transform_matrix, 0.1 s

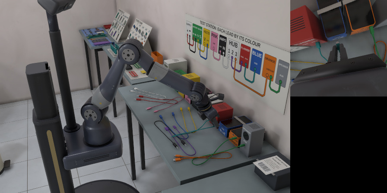R 592 -250 870, 49 1 -87, 2 -100 0, 11. Base. Camera -89 -1303 1638, 27 85 -45, 95 -32 -4
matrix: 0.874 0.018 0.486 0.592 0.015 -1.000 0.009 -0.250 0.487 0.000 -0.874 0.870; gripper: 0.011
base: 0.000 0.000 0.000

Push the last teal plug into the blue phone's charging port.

matrix: 0.872 0.018 0.490 0.601 0.017 -1.000 0.007 -0.250 0.490 0.002 -0.872 0.862; gripper: 0.000
